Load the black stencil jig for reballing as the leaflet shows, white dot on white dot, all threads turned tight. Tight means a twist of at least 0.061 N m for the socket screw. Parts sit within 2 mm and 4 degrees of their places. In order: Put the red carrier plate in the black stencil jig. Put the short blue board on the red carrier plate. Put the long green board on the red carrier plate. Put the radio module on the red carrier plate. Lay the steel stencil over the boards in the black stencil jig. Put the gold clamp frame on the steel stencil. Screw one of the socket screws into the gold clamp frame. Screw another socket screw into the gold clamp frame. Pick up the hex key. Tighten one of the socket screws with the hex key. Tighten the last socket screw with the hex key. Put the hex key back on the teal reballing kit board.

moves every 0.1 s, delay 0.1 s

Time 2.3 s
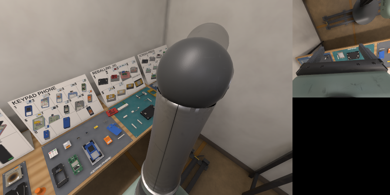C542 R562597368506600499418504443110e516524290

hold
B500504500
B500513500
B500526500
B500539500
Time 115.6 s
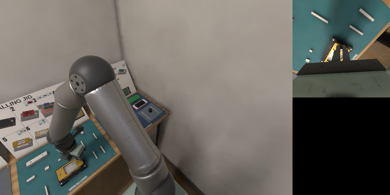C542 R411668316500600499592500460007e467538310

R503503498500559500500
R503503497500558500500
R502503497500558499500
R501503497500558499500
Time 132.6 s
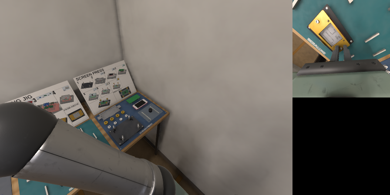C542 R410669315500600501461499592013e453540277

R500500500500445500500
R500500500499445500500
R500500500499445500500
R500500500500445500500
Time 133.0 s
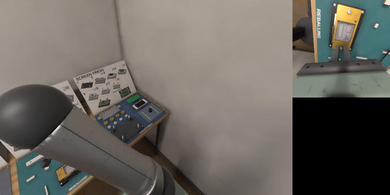C542 R410669315500600500405500531013e457538285

R500500500500445500500
R500500500500445500500
R500500500500445500500
R500499499500445500500
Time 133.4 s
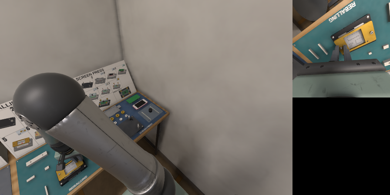C542 R410669315500600500414500448013e459537292

R500500500500445500500
R501500500500446500500
R500500500500446500500
R500500500500445500500
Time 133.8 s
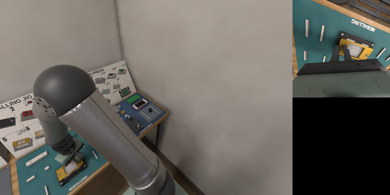C542 R410668315500600500482500402013e462537299

R500500500500445499500
R500500500500445499500
R500500500500445500500e504501513
R500500500500445500500
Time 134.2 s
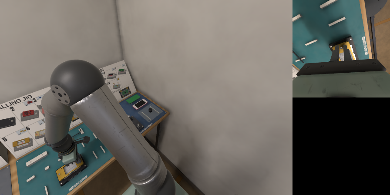C542 R410669315500600500563500422013e465538305

R500500500500445500500
R500501500499446500500
R500500500499446500500
R500500500500445500500
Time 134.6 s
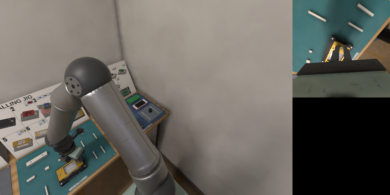C542 R410669315500600500600500495013e467540313

R500500500500445500500
R500500500500445500500
R500500500500445500500
R500500500500449501500
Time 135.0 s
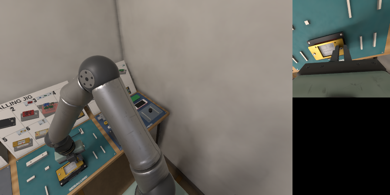C542 R410669315500600501569499573013e470543322

R500500500499469500500
R500500500499490500500
hold
hold
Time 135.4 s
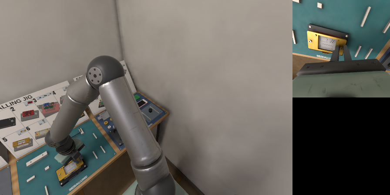C542 R410669315500600500546500589013e472544325

R500500500500524500487
R500500500500548500500
R500500499501555500500
R500500499500555500500
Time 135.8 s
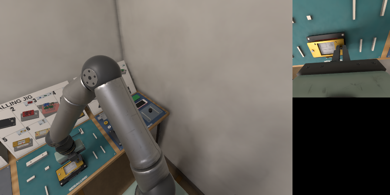C542 R410669315500600500587500549007e469542319

R500500499500555500500
R500500499500555500500
R500500499500555499500
R500500499500555500500
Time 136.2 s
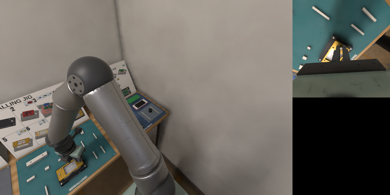C542 R410669315500600500594500467007e466539310

R500500499500554500500
R500500499500554500500
R499500499500555500500
R499500500500555500500
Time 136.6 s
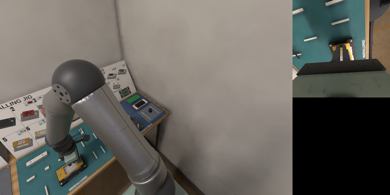C542 R410669315500600500537500407007e463538303

R499500500500555500500
R499500500500555501500
R499500500500555501500
R499500500500555500500
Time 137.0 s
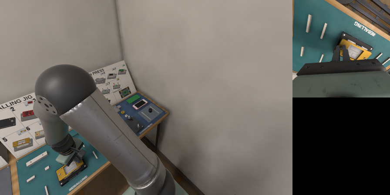C542 R410669315500600500455500411007e461537296

R499500500500555500500
R499500500500555500500
R499500500500555500500
R500500501500555500500
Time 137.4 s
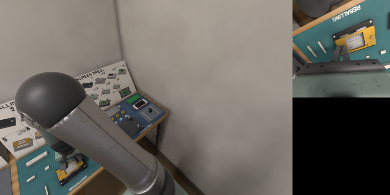C542 R410669314500600500403500476007e458538289

R500500501501555500500
R500499501501555500500
R500499501500554500500
R500499500500555500500
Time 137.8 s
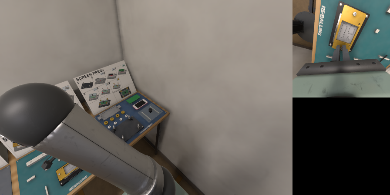C542 R410669315500600499418500557007e455539283

R500499500501555500500
R500499500501555500500
R500499500500555500500
R500499500500551500500
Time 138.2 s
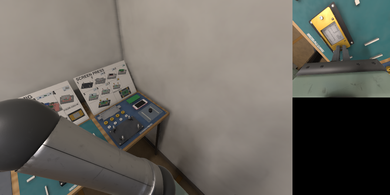C542 R410669315500600500489500599007e452541274

R500499500501531500500
R500499500501510500500
hold
hold
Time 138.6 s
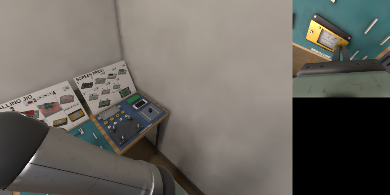C542 R410669315500600501517499599007e451542271

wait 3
R500498500
hold
hold
R500498500500477500510
R500498500500454500506
R501499501499448500500
R501501500499447499500
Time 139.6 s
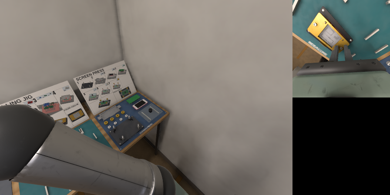C542 R410669315500600500472499596013e453540277

R500500500500447500500
R500500499500447500500
R500500500500447500500
R500500500500447500500
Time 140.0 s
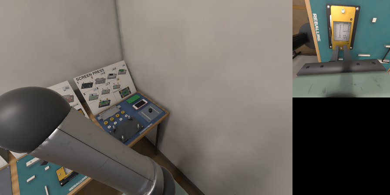C542 R410669315500600500411500545013e456538284

R500500500500447500500
R500500500500447500500
R500500500500448500500
R500500500499447500500
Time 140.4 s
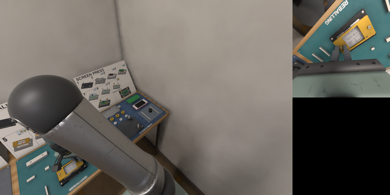C542 R410669315500600500406500465013e459537291

R500500500499447500500
R500500500500447500500
R500500500500447500500
R500500500500447500500e504501510
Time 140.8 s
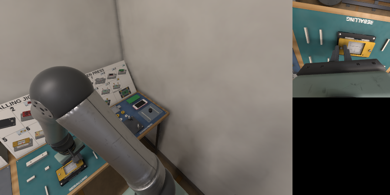C542 R410669315500600500462500407013e462537298

R500500500500448500500
R501500499500448500500
R500500501500447500500
R500500500500447500500
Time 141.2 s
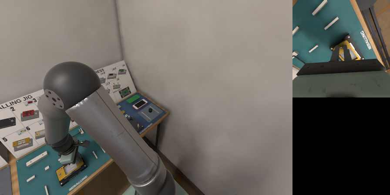C542 R410669315500600500541500409013e464538304

R500500500500447500500
R501500500500451500500
R500500500500470500500
R500500500500490500500
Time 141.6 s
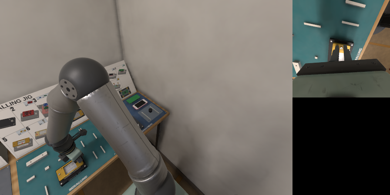C542 R410668315500600500592500462013e466539309

hold
hold
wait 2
R500501500
hold
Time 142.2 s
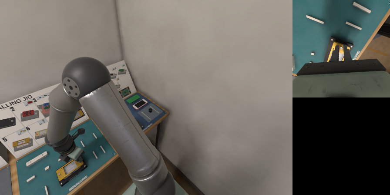C542 R410669315500600500594500465013e466539310

hold
hold
R500500500500522500487
R500500500500545500500
R500500499500552500500
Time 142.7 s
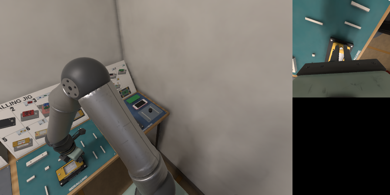C542 R410669315500600500583500444007e465538307

R499500499500552500500
R499500500500552500500
R499500500500552500500
R499500500500552500500
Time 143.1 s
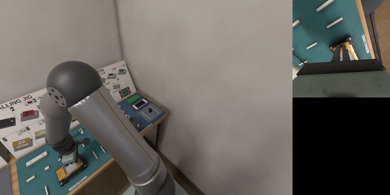C542 R410669315500600500516499401007e462538300

R499500500501552500500
R499500500501552500500
R499499500500552500500
R499499501500552501500
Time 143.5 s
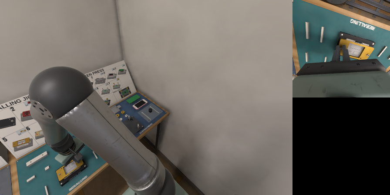C542 R411669314500600500440500420007e460537294

R499499501500552501500
R499499501500552500500
R500499501501552500500
R500499501501552500500
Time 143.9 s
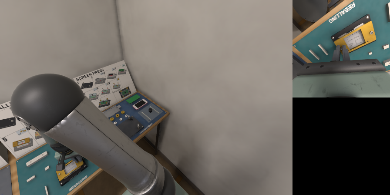C542 R410669314500600499401500488007e457538287

R500499501500552500500
R500499501500552500500
R500499501501552500500
R500499500501552500500
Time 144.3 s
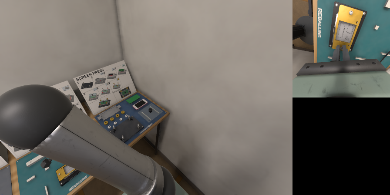C542 R410669315500600500423500564008e455539280

R500500500500548500500
R500500500500530500500
R500500500500510500500
hold
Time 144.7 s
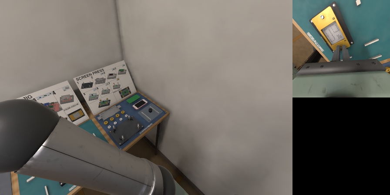C542 R410669315500600500469500595007e453540276

hold
R500500500500524500500
R500500500500545500500
R500500500500533500500
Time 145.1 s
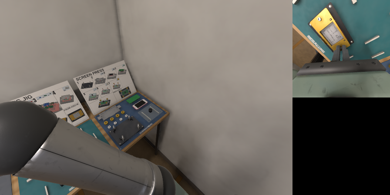C542 R410669315500600500494500600007e452541272

hold
hold
hold
R500500500500476500510
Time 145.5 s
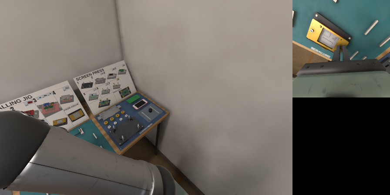C542 R410669315500600500513500599007e451541272

R500501500500451500506
R500500501500443500500
R500500500500443500500
R500500500500443500500
